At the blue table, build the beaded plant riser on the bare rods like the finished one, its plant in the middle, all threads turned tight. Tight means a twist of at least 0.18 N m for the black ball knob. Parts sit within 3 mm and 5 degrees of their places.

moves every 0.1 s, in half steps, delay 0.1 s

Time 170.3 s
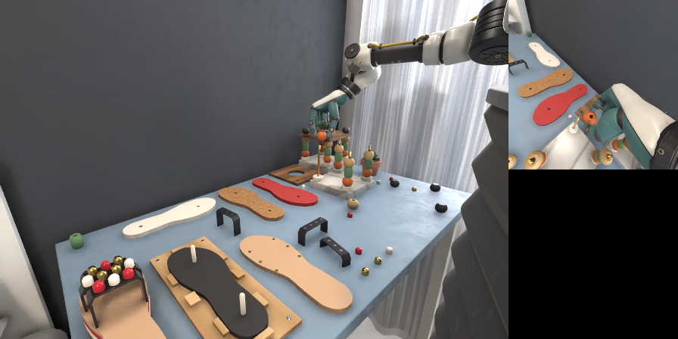C520 R551546452486595473410500544015t515524624i515562625m507545562r490542556l478542551e619486387

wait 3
R495500486498500497500
R488502477497500492500
R484504472497500492500
R487502475497500492500
R493504483
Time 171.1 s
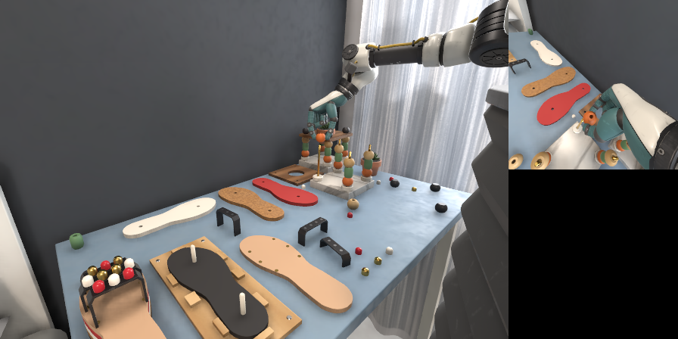C520 R549546449489595471410503544015t515524624i515562625m507545562r490542556l478542551e619487386

R496504491
R499506496
R500504497
R500504497
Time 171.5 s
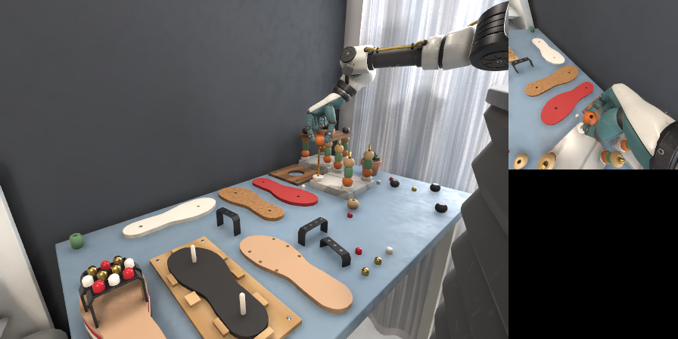C520 R548548447492595470411506544015t515524624i515562625m507545562r490542556l478542551e618488386

R500504497
hold
hold
hold
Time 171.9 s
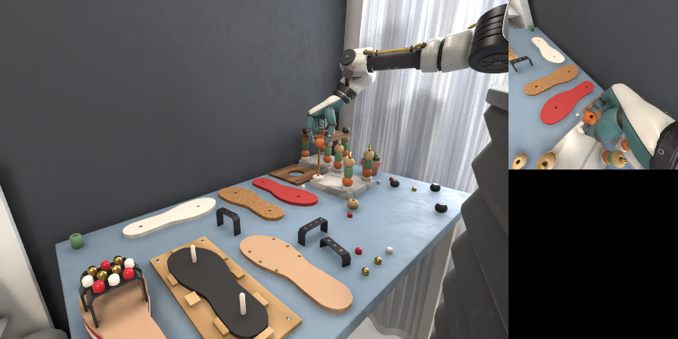C520 R548550447491595470411506544015t515524624i515562625m507545562r490542556l478542551e618489385

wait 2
R499514496
R499536496
R500560497
R499574498
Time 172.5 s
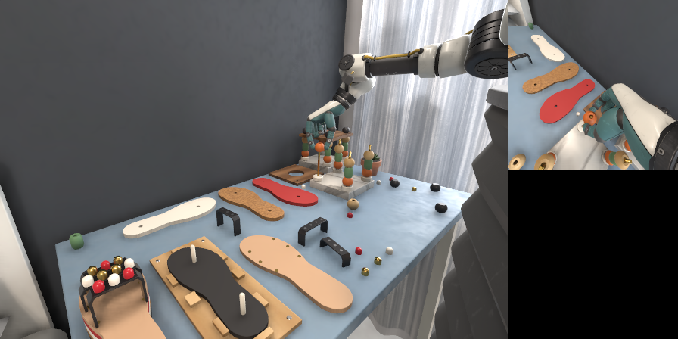C520 R548553447491595470411506544015t515524624i515562625m507545562r490542556l478542551e616492385

R499578496502500499500
R499570496
R500550497
R499530496
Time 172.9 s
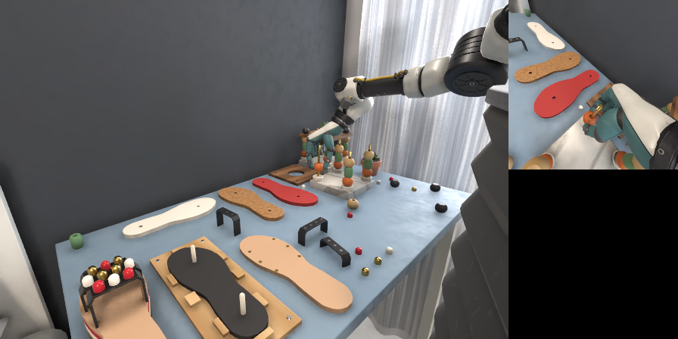C520 R548571447492595470411506544015t515524624i515562625m507545562r490542556l478542551e606499382

R499510496
R499500496
hold
hold
Rt500506499i500495499
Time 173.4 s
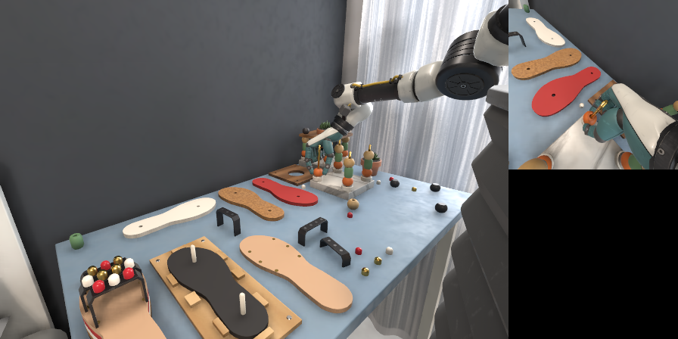C520 R548573447492595471411506544015t515524624i515562625m507545562r490542556l478542551e602500381

R500492497t500499500i500499500
R500476497t500498500i500502500
R500456497t500496500i500504500
R500428497t500491500i500514500m500500502r500499502l500499501
R502408496t500487500i500518500m500499507r500497503l501497503
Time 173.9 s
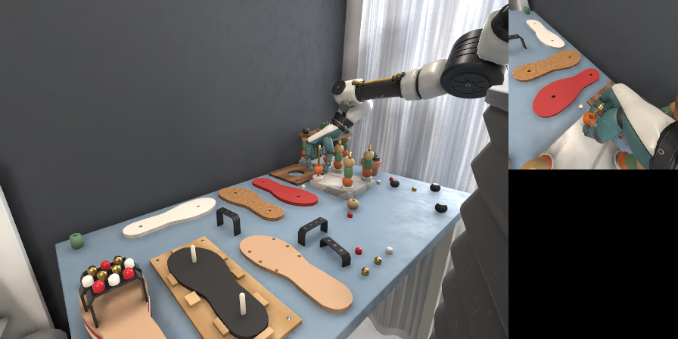C520 R548570447492595471411506544019t515521625i515565626m507545562r490542556l478542551e606499382

R502400496t500493500i500513500m499499508r500499506l500498503
R500410497498504501500m499499508r500499504l501498505
R496434501498512501500m500500505r500499503
R491458504497524502500m500500504r500500502l501499504
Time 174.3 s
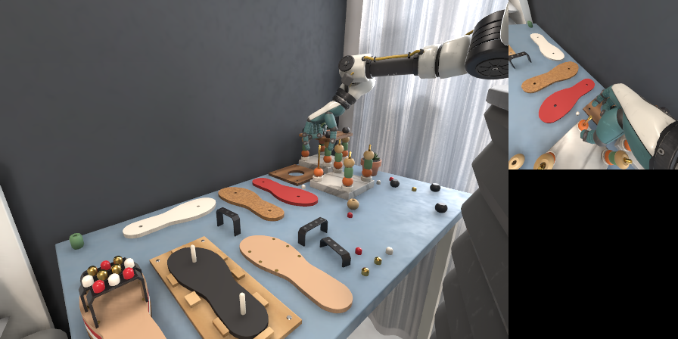C520 R548552447492595471411506545036t515511625i515581626m506544570r490540561l478540555e617490385

R484480509496538505500r500500502l500500502
R481492514496552505500r500500502l500500502
R482502513496560508500r500500502
R487504509496564508500
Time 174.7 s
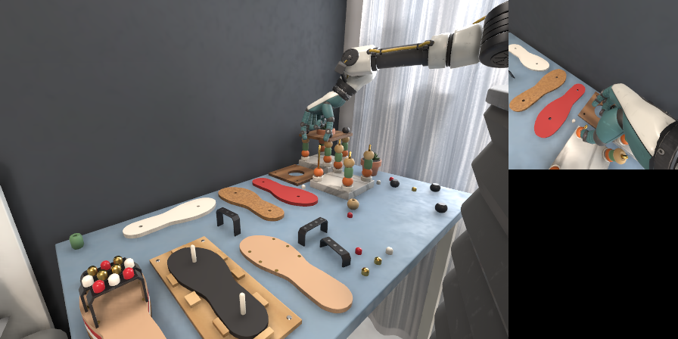C520 R546546449484594471422505562035t515512625i515581626m506544574r490540564l479539558e622487385

R500504503498562507500r500501501
R508502497499560508500
R517502490500558507500
R527500486500556507500
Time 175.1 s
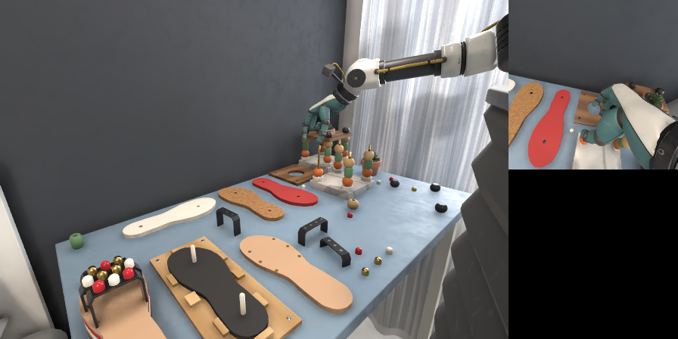C520 R544548451467592481459504591035t515512625i515581626m506544574r490540565l479539559e628489381

R531500482500554507500
R538502477501556509500
R536502478503552508500
R528500484502540506500
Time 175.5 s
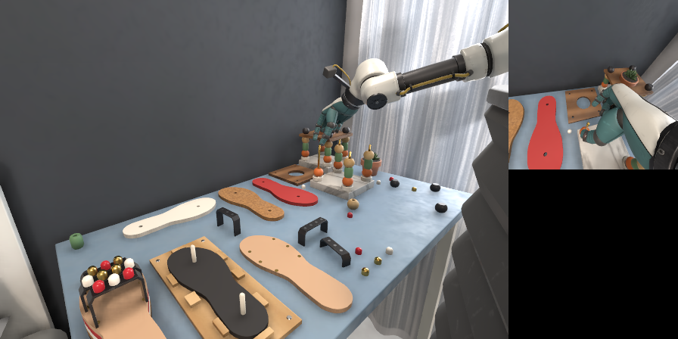C520 R550549448458591497497502600035t515512625i515581626m506544574r490540566l479539559e636486379

R517498490501524504500
R508498494500512503500
R502498499500504500500
hold
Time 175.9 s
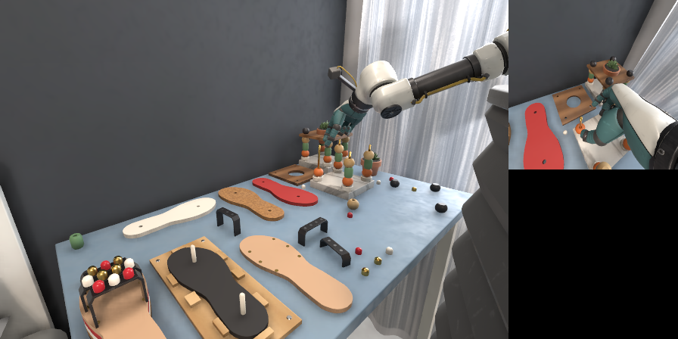C520 R554549446455589507517502598035t515512625i515581626m506544574r490540566l479539559e639484378

hold
hold
B500500503
B500500511
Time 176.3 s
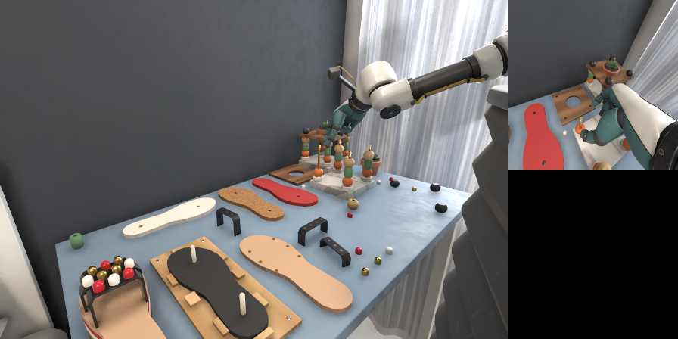C520 R554549447455589507518502598035t515512625i515581626m506544574r490540566l479539559e638485377

B500500521
B500500531
B500500540
B500500548
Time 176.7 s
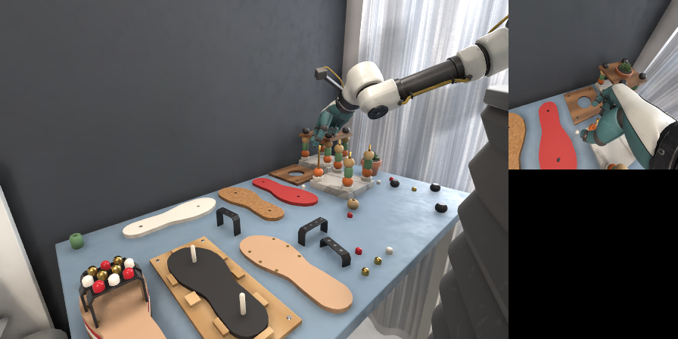C520 R544549445455589504512502599035t515512625i515581626m506544574r490540566l479539559e632485381

B500500555
B500500561
B500500567
B500500573
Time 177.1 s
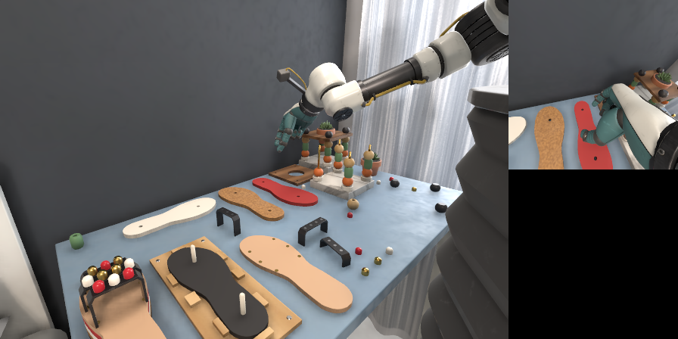C520 R517549438455589497495502600035t515512625i515581626m506544574r490540566l479539559e614485389

B500500577
B500500579
B500500579
B500500581
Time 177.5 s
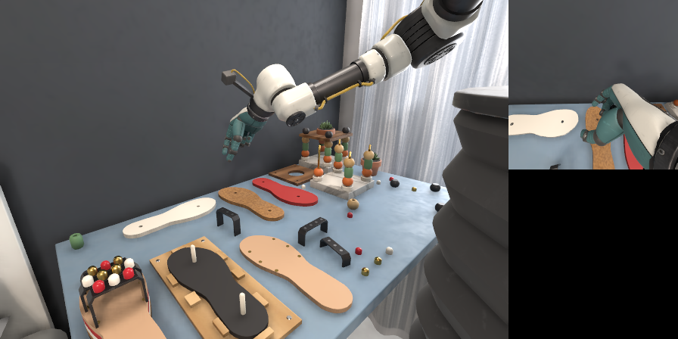C520 R477549417457589485470502595035t515512625i515581626m506544574r490540566l479539559e587485394

B500500579
R500496497 B500500578
B500500575
B500500569
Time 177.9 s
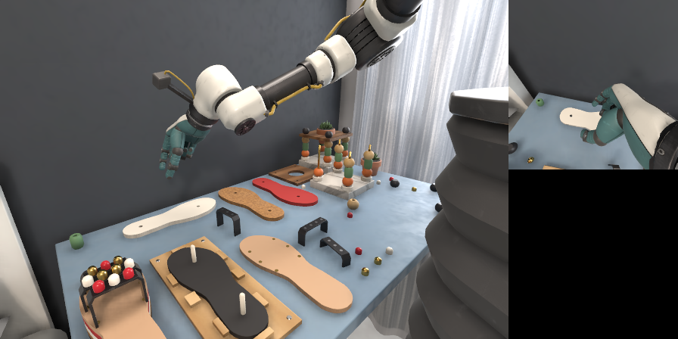C520 R446549388462589475448502585035t515512625i515581626m506544574r490540566l479539559e558485393

B500500564
B500501558
B500501550
B500500544
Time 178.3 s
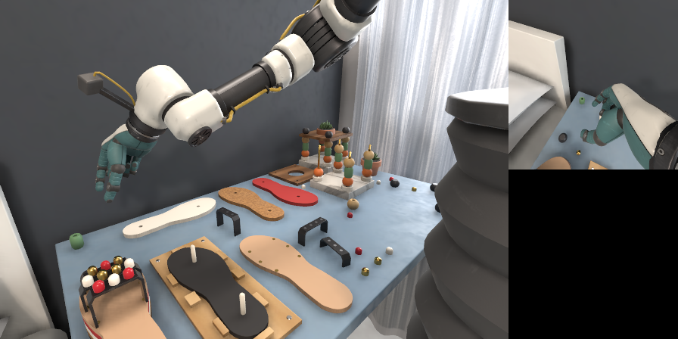C520 R428549365467589469434502575035t515512625i515581626m506544574r490540566l479539559e535485387

B500500535
B500500526
B499500516
hold
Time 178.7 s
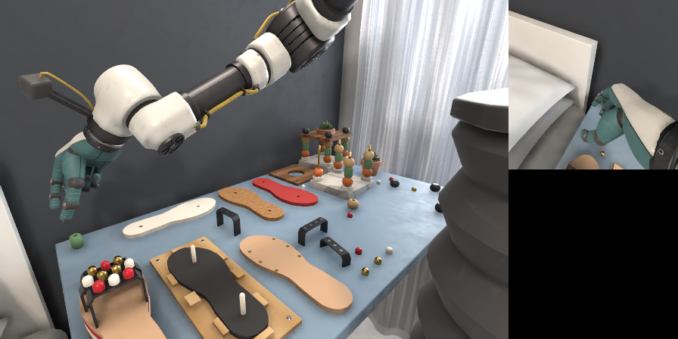C520 R419549346471589465426502567035t515512625i515581626m506544574r490540566l479539559e523485382

hold
hold
hold
hold
